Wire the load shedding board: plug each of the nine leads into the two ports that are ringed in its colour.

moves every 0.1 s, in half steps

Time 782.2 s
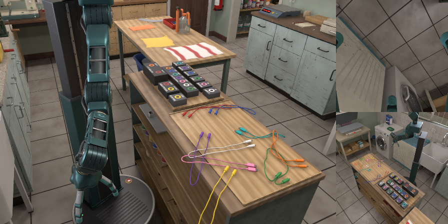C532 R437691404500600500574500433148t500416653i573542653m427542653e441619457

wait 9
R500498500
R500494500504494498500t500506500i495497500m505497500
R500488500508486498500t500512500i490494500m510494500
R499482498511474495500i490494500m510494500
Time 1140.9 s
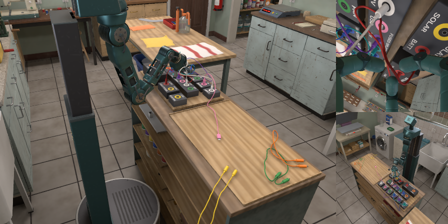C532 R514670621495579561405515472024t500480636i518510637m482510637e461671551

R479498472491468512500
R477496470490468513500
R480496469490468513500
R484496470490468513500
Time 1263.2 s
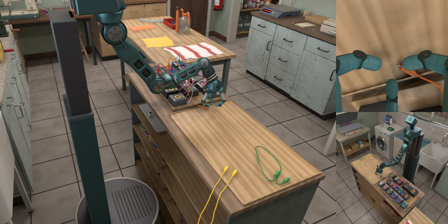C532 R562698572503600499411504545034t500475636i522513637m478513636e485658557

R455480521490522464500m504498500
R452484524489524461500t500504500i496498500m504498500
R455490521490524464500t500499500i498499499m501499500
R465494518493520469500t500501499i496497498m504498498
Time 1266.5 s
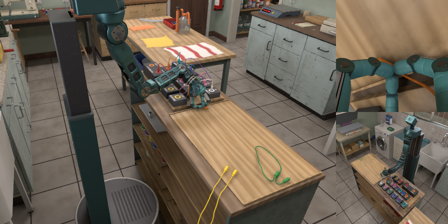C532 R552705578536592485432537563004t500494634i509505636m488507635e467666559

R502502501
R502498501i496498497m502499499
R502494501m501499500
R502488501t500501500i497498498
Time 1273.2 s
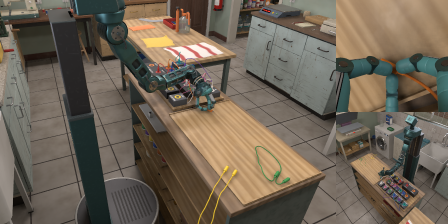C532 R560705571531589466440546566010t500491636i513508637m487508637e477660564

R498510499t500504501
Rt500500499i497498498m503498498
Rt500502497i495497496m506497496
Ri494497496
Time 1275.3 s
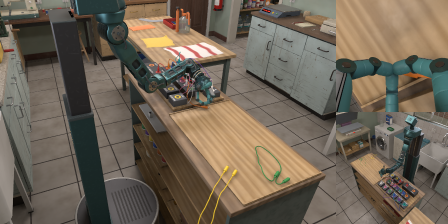C532 R558696573532589469438545565000t500494637i508505637m492505637e476661564

R465486518511478498500t500491500i505503499m495503499
R460490521515474495500t500487501i508504500m492505500
R463496518514476497500t500489500m493504500
R479500509507486498500t500494500
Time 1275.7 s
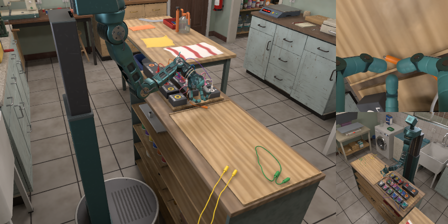C532 R550694577538591483429541557018t500482637i515509637m485509636e466666558

R497500503i502501500
hold
hold
hold
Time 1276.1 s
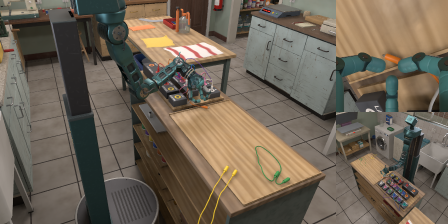C532 R550694577539591484428541557021t500481637i516509637m484509636e465667558

R498500499
hold
hold
R506514502500504500500
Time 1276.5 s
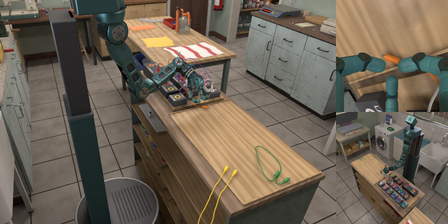C532 R550695577539591483429541557021t500481637i516509637m484509636e465667558

R512534507499512497500
R512544507499512497500
R505542504
R500532500
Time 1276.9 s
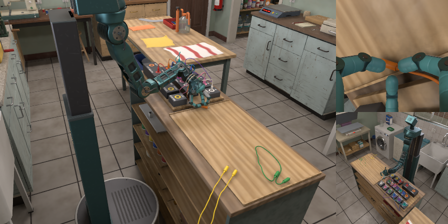C532 R552704578538590480433542561021t500481637i516509637m484509636e467666559

R499520497
R501510498
R500504500
hold
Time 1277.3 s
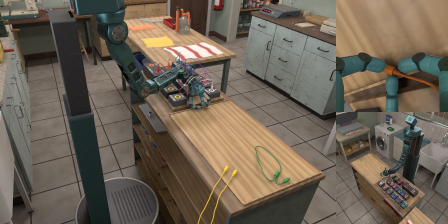C532 R552706578539590481433542561021t500481637i516509637m484509636e467666559

Rt500504500i497498500m503498500
Rt500503499i497499499m502499499
Rt500503498i496498497m503498498
Rt500503499i496498498m503498498
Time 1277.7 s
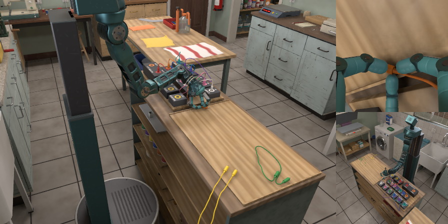C532 R552706578538590481433542561015t500484636i514508636m486508636e466666559

Rt500502499
hold
R503500499t500501500m502499500
R507502494t500501500
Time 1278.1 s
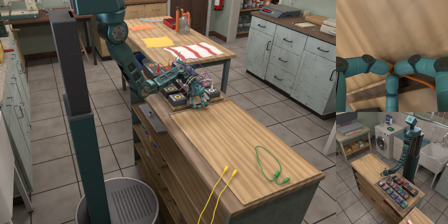C532 R552706578539590481433542561010t500486635i511506635m489506634e467666559

R511504487498502499500t500499502i502501502m498501503
R515502484496506499500
R517502485494508500500
R516504487493510502500
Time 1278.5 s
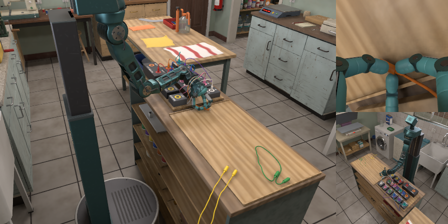C532 R555706575538589476436544563013t500486636i513507636m487508637e469665560

R514504486490510503500
R512506485487510506500
R511506489489508506500
R507506494492504503500m501500499
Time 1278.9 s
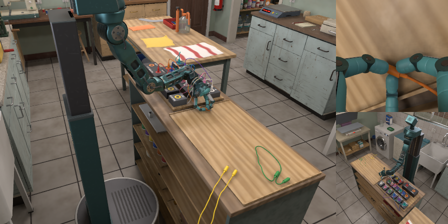C532 R558706572533588467438547563014t500486636i513508637m486508638e474662563

Rt500499501
R500504500
Ri499499499
Rm502499498
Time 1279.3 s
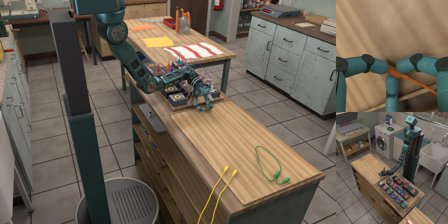C532 R558706572533588466439548563015t500485636i513508637m486508637e475662564

Ri498499498m503498498
Rt500502499i495497497m505497497
R500502500t500503499
R500498500
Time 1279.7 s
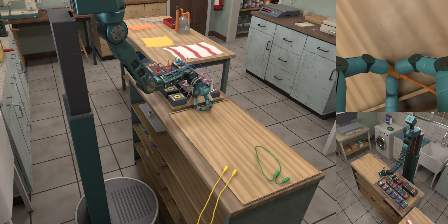C532 R558706572533588466438548563013t500487635i512507636m486508637e475662564

R500494500t500503499m507496496
R501490498i496498497m508495495
R500486500t500501499i494497496m508495494
R497484501
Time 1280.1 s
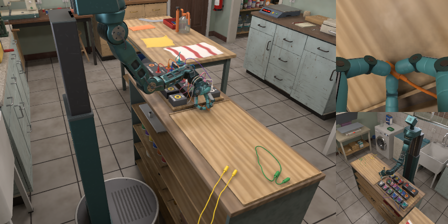C532 R558704572533588466438547563011t500489634i512507636m487508637e475662563

R497480503
R498478506
R498478506i493497495
R499476504
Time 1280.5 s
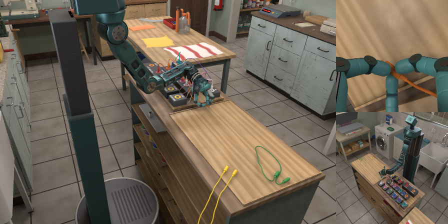C532 R557699573533588466438547563011t500489634i512507636m487508637e474662564

R497476503i493497495
Ri493497495
R500496500t500500501i493497495m508496494
Ri493497495m508496494
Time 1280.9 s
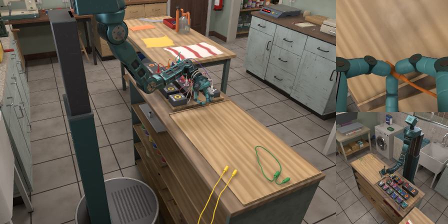C532 R557697573533588466438547563011t500489634i512507636m487508637e474662564

Ri493497495m508496494
Ri493497495m508496494
R500498500t500502499i490496493m511495492
R500494500t500506496i485493488m516492487
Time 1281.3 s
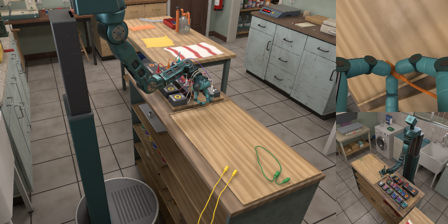C532 R557696573533588466438547563010t500489634i512507636m487508637e475662564

R500488500i484492487m517491486
R500486500i483492487m518491485
R500488500t500502500i483492486m519491484
Ri482492486m519491484
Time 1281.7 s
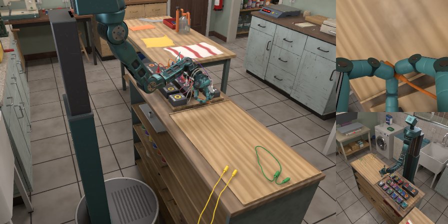C532 R557694573533588466438547563007t500494630i512507636m487507637e475661564

R500498500t500500502i482492485m519491483
Rt500499504i482492485m519491484
Ri482493485m519491483
Ri482493485m519492483
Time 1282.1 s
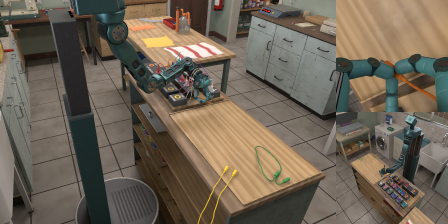C532 R557694573533588466438547563007t500493630i512507636m487507637e475661564

Ri482493484m519492482
R506494502503500499500t500499504i482493484m519492482
R521476512507500494500i482493484m520492482
R534454524510498487500t500498504i482494484m520492482
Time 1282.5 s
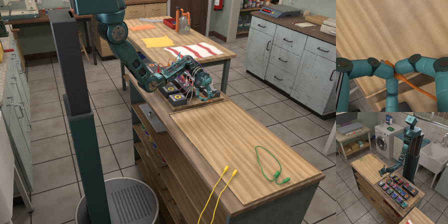C532 R560690575536588469440547564007t500493631i512507636m487507637e476661565

R532432534512498481500i482494484m520493482
R521414540519502479500t500498505i481494484m520493482
R506408541531510480500i481494483m520493482
R488414542544516481500t500497505i481494483m520493481
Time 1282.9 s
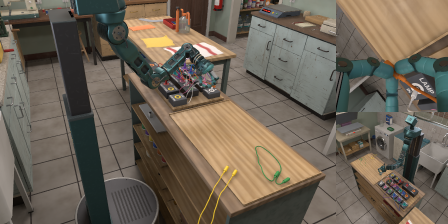C532 R564672584549586484450543575007t500493631i512507637m487507637e480657569

R471424547550514483500i481494483m520493481
R461436551553508484500t500497505i481494483m520493481
R451448558554502487500t500499504i481494483m520493482
R454462553547500490500t500501502i481494483m520493482
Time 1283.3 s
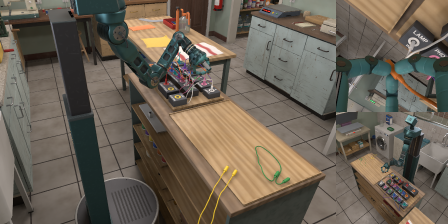C532 R555658597558580515457514589009t500489636i512507636m488507636e477658571

R473480530527500496500t500502500i481494483m520493482
Rt500504497i481494484m519493483
R503500499i481494484m519493483
Ri481494484m519493483
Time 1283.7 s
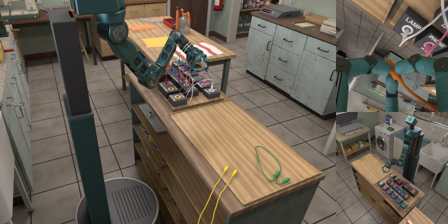C532 R553657599559578521458508590009t500489636i512507636m488507636e476658571

Ri481494484m519493483
Ri481494484m519493483
R485494516511496500500t500503499i481494484m519493483
R466486536523494501500i481494484m519493483
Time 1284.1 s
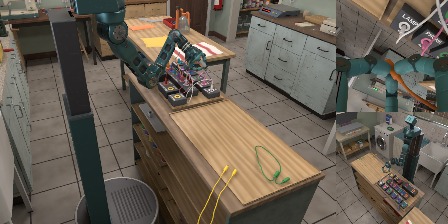C532 R551656602558577526456503590009t500489635i512507636m488507636e476658571

R448480555538492502500i481494484m519493483
R437476568550492504500i481494484m519493484
R434476571555492508500i481494484m519494484
R433480568557490509500i481494484m519494484
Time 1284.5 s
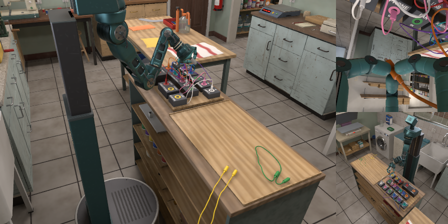C532 R537650617553564556452469582009t500489635i512507636m488507636e471660571

R436484565556492511500i481494484m519494484
R438488560555496517500i481494485m519494484
R440492556553500523500i481494485m519494484
R443494553551506529500i481494485m519494484
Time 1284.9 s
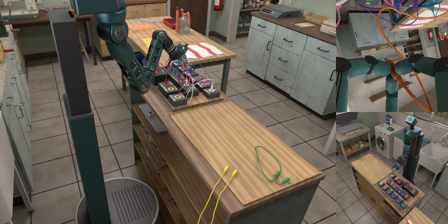C532 R523647631546542578458433561009t500489635i512507636m488507636e465664567

R446496550549510534500i481494484m519494484
R449496547546514537500i481494484m519494484
R451496543540518539500i481494485m519494484
R452498541536522540500i481495485m519494484
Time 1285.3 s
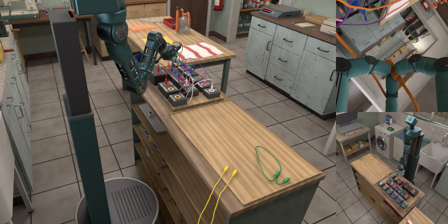C532 R512646642546528584487408538009t500489635i512507636m488507636e461666566

R454498542533526543500i481495484m519494484
R456498541530530544500t500510492i483490487m517490487
R459500540528532543500
R459500538524534542500
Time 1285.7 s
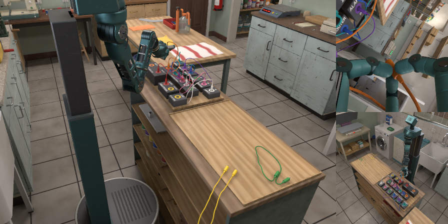C532 R502646650556526578524404515007t500493632i512507637m488507637e457665569

R463498535521538540500t500507495
R466500532518542541500t500505498i483490485
R468502533514544540500t500503500m518490485
R471502531511546537500
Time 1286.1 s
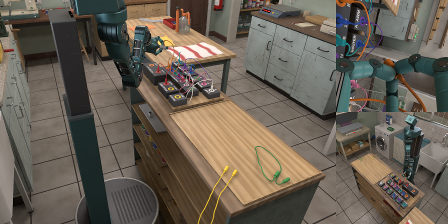C532 R495646657570536562552415491005t500496629i512507637m488507637e453662578

R474500528510548534500
R475502527508550533500
R475502527505552530500
R476502527502554527500
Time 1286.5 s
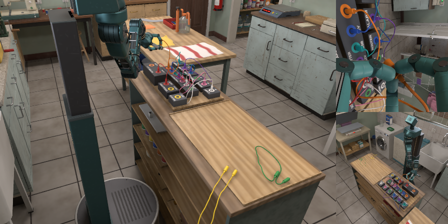C532 R490647663579551535561430464005t500496629i512507637m488507637e450655590

R479502526498556523500t500502502i482490484m518490484
R481504527494556521500
R482506525487554516500
R483506526479550515500
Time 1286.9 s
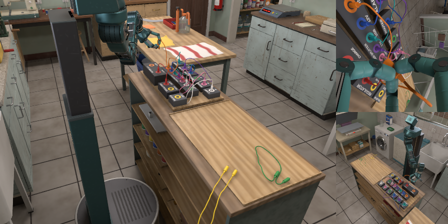C532 R485649668577563496551434445005t500496629i512507637m488507637e446642605

R484506524471538514500
R485506522466522517500
R482510525468500526500
R477516532477482536500t500501502i482490483m519490483
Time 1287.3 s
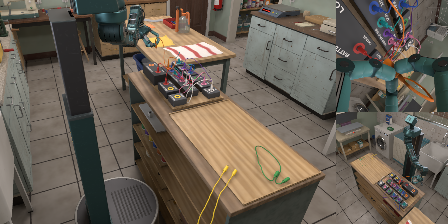C532 R481651673565570473556430456005t500496629i512507637m488507637e448621618

R472526538492468538500
R466538543505458536500
R468560537511452528500
R478582528508448518500t500500503i481490483m519490483
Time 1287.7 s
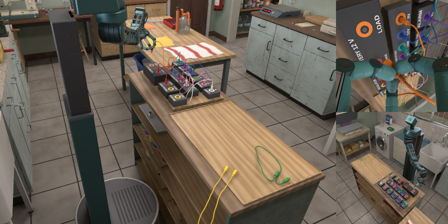C532 R474662682553584493582447477005t500496629i512507637m488507637e451618619

R488584515506456511500i481491483m519490483
R496572505503470508500
R500544500502484505500i481491483m519491483
R501516498501494503500i481491483m519491483
